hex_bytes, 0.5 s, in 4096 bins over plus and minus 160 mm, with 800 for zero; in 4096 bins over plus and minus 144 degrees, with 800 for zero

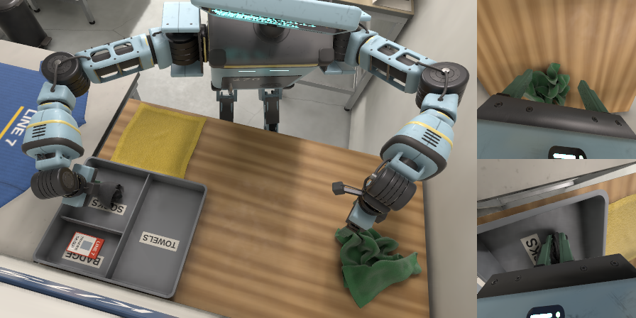R -396 865 341, 8 94 33, 24 -34 91, 11. L 339 756 222, -1 100 -1, 56 1 83, 90. Base. Camera 1698, 4 89 46, 100 -5 0

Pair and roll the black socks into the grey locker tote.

80076F815800800800F1C8008008008008008002E8800800800
